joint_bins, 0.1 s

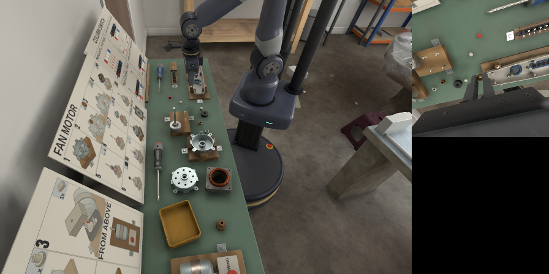R joints 60 12 112 0 56 1, 214 -268 103, -1 0 -100, -87 -50 1, 13. Torso joints 442. Base. Camera 946 45 652, -64 -20 -75, -35 93 5

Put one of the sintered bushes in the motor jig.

113 129 126 128 129 143 0 128 128 128 128
